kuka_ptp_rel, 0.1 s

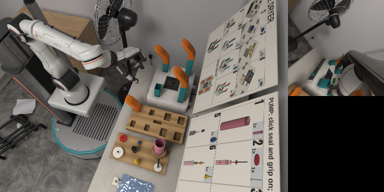R joints 14 -19 109 -108 -89 86, 502 54 214, 52 0 -85, 2 100 1, 40, tips 21 24 177, 21 109 178, 9 62 105, -14 57 93, -31 55 85. Torso joints 280. Base. Camera 731 -470 979, -19 46 -87, 95 30 -4

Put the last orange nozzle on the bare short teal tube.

PTP_REL {A1 3.30, A2 0.05, A3 2.09, A4 1.22, A5 -1.15, A6 -3.48}
GRIP(40.2)
